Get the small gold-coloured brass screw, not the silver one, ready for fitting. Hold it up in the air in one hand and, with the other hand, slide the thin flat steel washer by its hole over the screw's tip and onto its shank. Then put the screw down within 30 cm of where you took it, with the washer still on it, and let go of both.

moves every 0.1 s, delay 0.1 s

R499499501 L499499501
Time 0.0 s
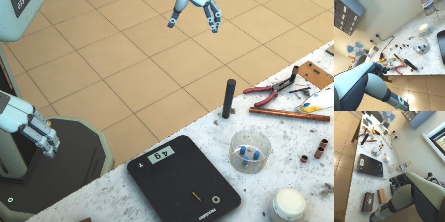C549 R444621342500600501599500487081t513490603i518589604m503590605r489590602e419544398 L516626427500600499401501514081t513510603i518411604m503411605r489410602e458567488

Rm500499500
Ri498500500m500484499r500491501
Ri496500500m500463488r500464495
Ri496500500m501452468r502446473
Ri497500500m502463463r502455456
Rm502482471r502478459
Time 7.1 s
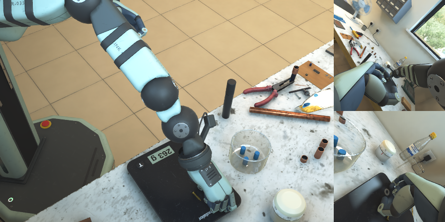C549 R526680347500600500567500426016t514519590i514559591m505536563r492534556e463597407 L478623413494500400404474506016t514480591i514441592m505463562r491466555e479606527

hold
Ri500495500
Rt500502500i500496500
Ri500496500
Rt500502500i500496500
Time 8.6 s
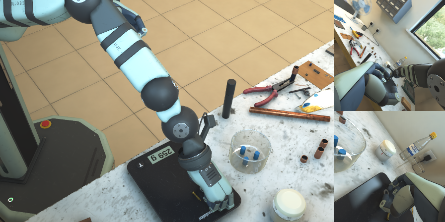C549 R525680347500600500567500426004t515526590i516549591m505536559r492534553e463597407 L478623413494500400404474506016t514480591i514441592m505463562r491466555e479606527

R499491500t500503499i500497499r500501499
R499489500e500500502
R499489500e500500502
R499490501e499497501
R499490500
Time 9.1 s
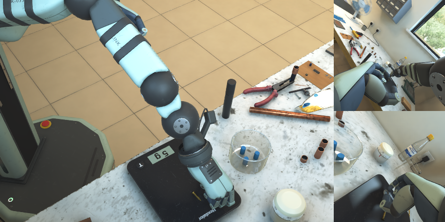C549 R525677347500600500567500426004t515526590i515549592m505536558r492535551e463595408 L478623413494500400404474506016t514480591i514441592m505463562r491466555e479606527

R499493500
R499496500
hold
hold
hold
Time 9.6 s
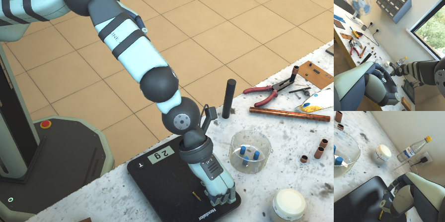C549 R526674347500600500567500426004t515526590i515549592m505536558r492535551e462593408 L478623413494500400404474506016t514480591i514441592m505463562r491466555e479606527

R495491503502501501500
R491482505506503503500
R488472508510505505500
R484469511513508507500
R480466514516510508500
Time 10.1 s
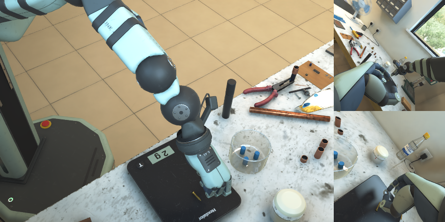C549 R523668349496600508564508423004t515526590i515549592m505536558r492535551e461588407 L478623413494500400404474506016t514480591i514441592m505463562r491466555e479606527

R477466517519511509500
R475467519521511510500
R474470520522511511500
R474472520522512511500
R474475521522512511500
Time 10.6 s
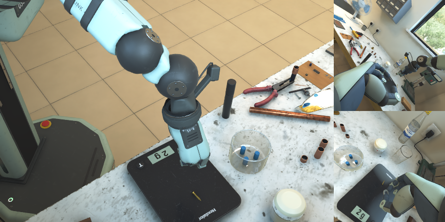C549 R510650360484588545542548423004t515526590i515549592m505536558r492535551e452572398 L478623413494500400404474506016t514480591i514441592m505463562r491466555e479606527

R474477523522512511500
R474478524522512511500
R473479525522512511500
R473481526522512511500
R474483527522512511500
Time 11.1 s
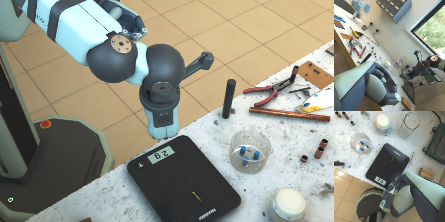C549 R497637372483560578514580441004t515526590i515549592m505536558r492535551e441565382 L478623413494500400404474506016t514480591i514441592m505463562r491466555e479606527

R474483529522512511500
R473484531522511511500
R473485533521511511500
R475487534520511510500
R477488536519511509500e477504480
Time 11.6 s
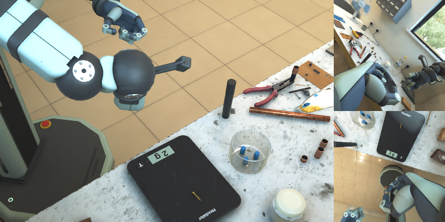C549 R484628388493524597487596476004t515526590i515549592m505536558r492535551e426562368 L478623412494500400404474506016t514480591i514441592m505463562r491466555e479606527

R480490536517509508500e483503486
R485492533513507506500e488502491
R491495526508504504500
R495498519504502502500
R498499512
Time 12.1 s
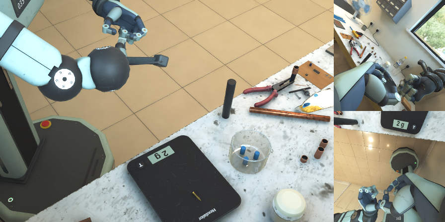C549 R477623404505501600475597500004t515526590i515549592m505536558r492535551e417562362 L478623413494500400404474506016t514480591i514441592m505463562r491466555e479606527

R499499507
R499499503500500500500
hold
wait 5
R499500502
L499499502
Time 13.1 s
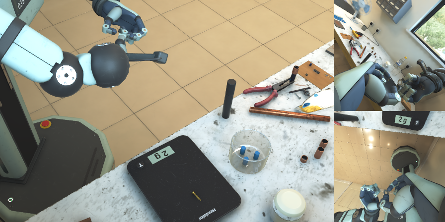C549 R477623406505500600474597501004t515526590i515549592m505536558r492535551e417562362 L478623413494500400404474506016t514480591i514441592m505463562r491466555e479606527

hold
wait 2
L500499496
L501499492
L501499488
L500499487
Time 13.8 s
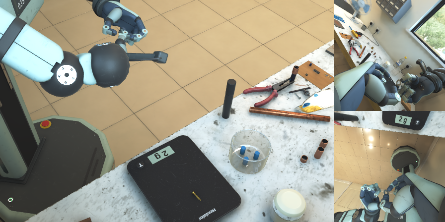C549 R477623406505500600474597501004t515526590i515549592m505536558r492535551e417562362 L478623411494500400404474506016t514480591i514441592m505463562r491466555e479606526

L500498488
L499499490
L499499493
L499499495
L499499498
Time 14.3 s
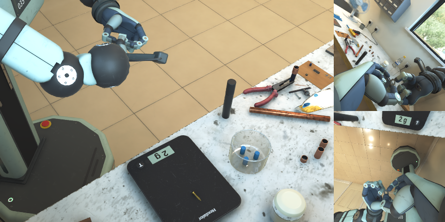C549 R477623406505500600474597501004t515526590i515549592m505536558r492535551e417562363 L479623405494500400404474506016t514481591i514441592m505463562r491466555e479606519

hold
L499500500
hold
L499499501
hold
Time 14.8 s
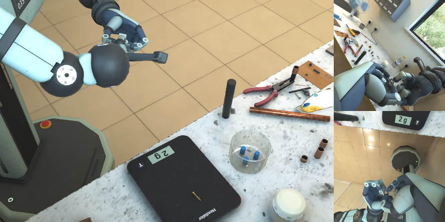C549 R477623406505500600474597501004t515526590i515549592m505536558r492535551e417562363 L479623404494500400404474506016t514481591i514441592m505463562r491466555e479606518

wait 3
L498500501t501498500i500502500
Lt501495500i500505500
Li500505500
Li500505500
Lt500498500i501505500
Li501505500
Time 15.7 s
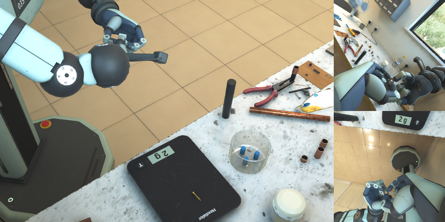C549 R477623406505500600474597501004t515526590i515549592m505536558r492535551e417562363 L478623404494500400404474506009t515476591i514445592m505464562r491466555e479606518

Lt500498500i501505500
Lt500497500i500501500
Lt500497500
Lt500497500
Lt500501499i500503498
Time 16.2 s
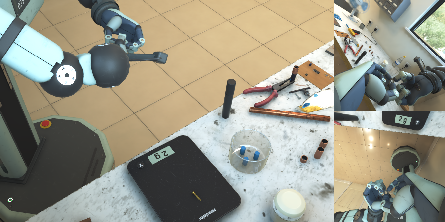C549 R477623406505500600474597501004t514526590i515549592m505536558r492535551e417562363 L478623404494500400404474506005t514473591i515449592m505464562r491466555e479606518

Lt500500499i500505498m500500498r500500498
Lm500500497
Lr500500498
Lt500499499m500500497r500500498
Lr500500498
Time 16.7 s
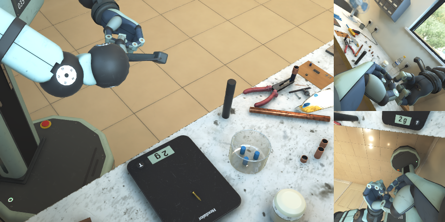C549 R476623406505500600474597501004t514526590i515549592m505536558r492535551e417562363 L479623404494500400404474506004t514474590i515451592m505463560r491466553e479606518

hold
Rt500502500 Lm500500499
Rt500501500i500499500 Lr500500499
Rt500499500i500501500
hold
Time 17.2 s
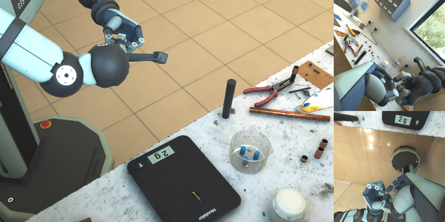C549 R477623406505500600474597501004t514526591i515549592m505536558r492535551e417562363 L478623404494500400404474506004t514474590i515451591m505463558r491466551e479606518

Ri500501500
Rt501498500i500502500
Rt500496500i499504500
Rt500494500i499508500m500500501r500500501
Rt499496500m500500503r500499503 Lt501497499
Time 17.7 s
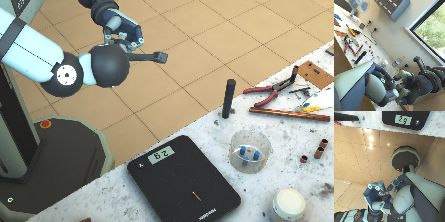C549 R477623406505500600474597501009t514523590i515552592m505536558r492535551e417562363 L478623404494500400404474506004t514474590i515451591m505463557r491466551e479606518

Rt500499500
R498500500m500500503r500499503
R498500492498500500500
R499499481496501501500
R502500470492501502500
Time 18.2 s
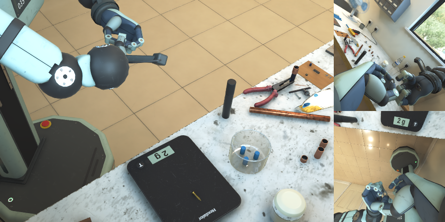C549 R476623404505502600474597500014t514521590i514558592m505536562r492534555e417562362 L478623404494500400404474506003t515473590i515451591m505464557r491466551e479606518

R504502463487502502500
R509506460481502503500
R513508461476503504500
R516510464474503505500
R518511468473503505500
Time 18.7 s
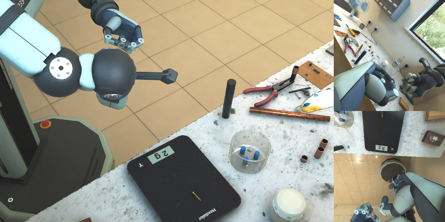C549 R481627383509532594468591472014t514521590i514558592m505536562r492534555e420559367 L478623403494500400404474506003t515473590i515451591m505464557r491466551e479606518

R519513472473504505500
R520514476472504505500 L499499501
R521515478472504505500
R521517480473503505500
R522519481473503505500
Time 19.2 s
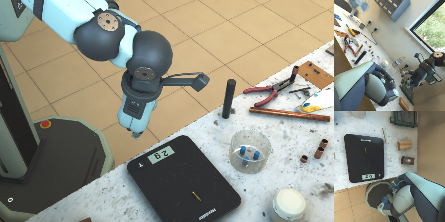C549 R492637368509573568458564436014t514521590i514558592m505536562r492534555e436558386 L478623404494500400404474506003t515473590i515451591m505464557r491466551e479606518

R523522482473504505500
R524525484472504504500
R524528485473503504500
R525532485474503504500
R524536485476503504500
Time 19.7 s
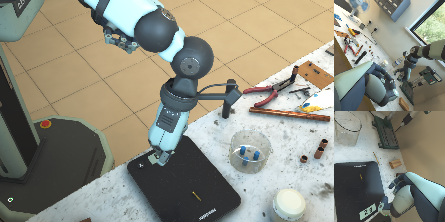C549 R505650358504596526450525417014t514521590i514558592m505536562r492534555e453571404 L478623404494500400404474506003t515473590i515451591m505464557r491466551e479606518

R521537487481503503500
R516534490487502502500
R509526493492501501500
R504518496
R501509498
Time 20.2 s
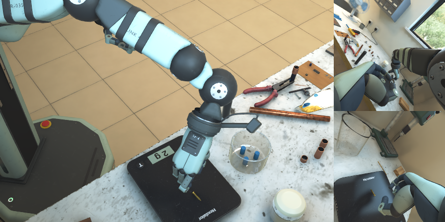C549 R514667351500600501446500416014t514521590i514558592m505536562r492534555e463595406 L479623404494500400404474506003t515473590i515451591m505464557r491466551e479606518

R500504499
hold
R499500500499500500500
hold
R498499501
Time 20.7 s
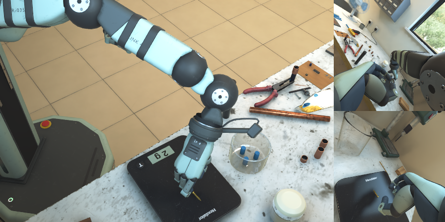C549 R514670350500600500446500416014t514521590i514558592m505536562r492534555e463598405 L478623404494500400404474506003t515473590i515451591m505464557r491466551e479606518

hold
hold
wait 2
R499506501500503500500
R499512501500506500500
R499517501500507500500
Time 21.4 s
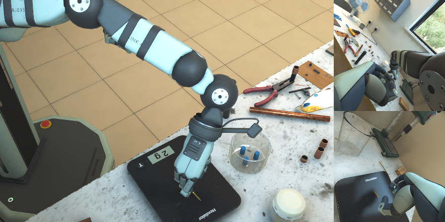C549 R514670350500600500445500416014t514521590i514558592m505536562r492534555e463599405 L478623404494500400404474506003t515473590i515451591m505464557r491466551e479606518

R499517501500505499500
R498516501500504499500
R499513501
R499509501500501500500
R498506501500501500500
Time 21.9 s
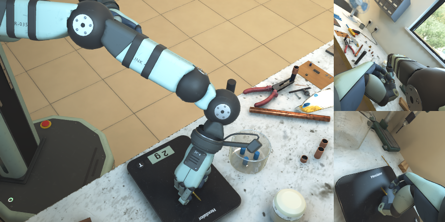C549 R515679350500600500438500421014t514521590i514558592m505536562r492534555e463608400 L478623404494500400404474506003t515473590i515451591m505464557r491466551e479606518

hold
R498502502
hold
hold
hold
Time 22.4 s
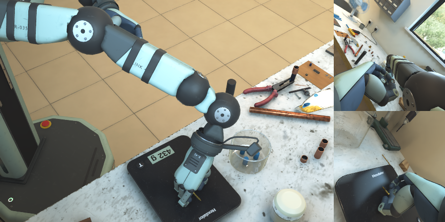C549 R515680350500600499437500422013t514521590i514558591m505536562r492534555e463609400 L478623404494500400404474506003t515473590i515451591m505464557r491466551e479606518

hold
hold
R499501502
Rt500501500i500499501
R498500501t500505501i500496501
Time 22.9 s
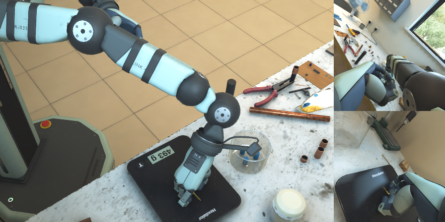C549 R515680350500600499437500422014t514521590i514558591m505536562r492534555e463610400 L478623404494500400404474506003t515473590i515451591m505464557r491466551e479606518

hold
Rt500504500i500496500
R499501502i500495500
hold
Rt500501500i500496501
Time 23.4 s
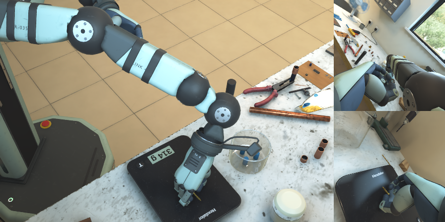C549 R515680350500600500437500422006t514526591i515553591m505536562r492534555e463609399 L478623404494500400404474506003t515473590i515451591m505464557r491466551e479606518

Rt500502500i500496501
Ri500496500
Rt500503500i500495500
Rt500503500i500495500
Rt500504500
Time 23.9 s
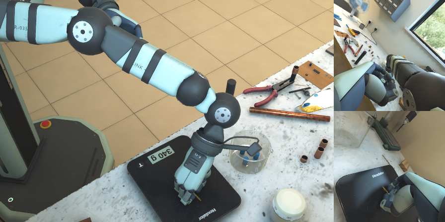C549 R515680350500600500437500422001t514528590i515547591m505536562r492534555e463610399 L478623404494500400404474506003t515473590i515451591m505464557r491466551e479606518

Rt500504500i500496500
Rt500504500
Rt500499500i500500501
Rt500501499i500499499m500500499r500500499
Rm500500498r500501498
